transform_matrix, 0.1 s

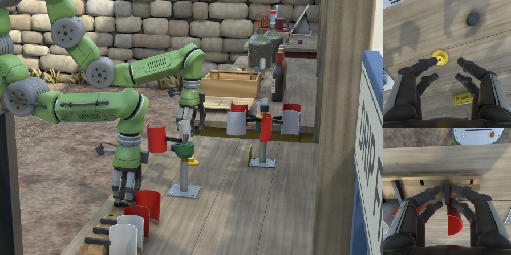R 449 -259 73, -5 -3 -100, -1 100 -3, 20, tips 18 -18 147, 18 18 147, -18 17 147, -18 -17 147. L 510 293 111, 0 0 -100, 30 95 0, 37, tips 19 27 147, 18 -26 147, -18 -26 147, -18 26 146. Base. Camera 929 -1780 718, -19 94 -27, 98 20 1
right matrix: -0.999 -0.010 -0.052 0.449 -0.008 0.999 -0.032 -0.259 0.053 -0.032 -0.998 0.073; gripper: 0.020; thumb: 0.018 -0.018 0.147; index: 0.018 0.018 0.147; middle: -0.018 0.017 0.147; ring: -0.018 -0.017 0.147
left matrix: -0.952 0.305 0.001 0.510 0.305 0.952 0.002 0.293 0.000 0.002 -1.000 0.111; gripper: 0.037; thumb: 0.019 0.027 0.147; index: 0.018 -0.026 0.147; middle: -0.018 -0.026 0.147; ring: -0.018 0.026 0.146
base: 0.000 0.000 0.000

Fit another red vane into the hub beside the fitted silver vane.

right matrix: -0.999 -0.010 -0.052 0.448 -0.008 0.999 -0.033 -0.260 0.052 -0.032 -0.998 0.062; gripper: 0.011; thumb: 0.018 -0.012 0.147; index: 0.018 0.013 0.147; middle: -0.018 0.012 0.146; ring: -0.018 -0.013 0.146
left matrix: -0.952 0.305 0.001 0.510 0.305 0.952 0.001 0.293 -0.001 0.001 -1.000 0.111; middle: -0.018 -0.027 0.146
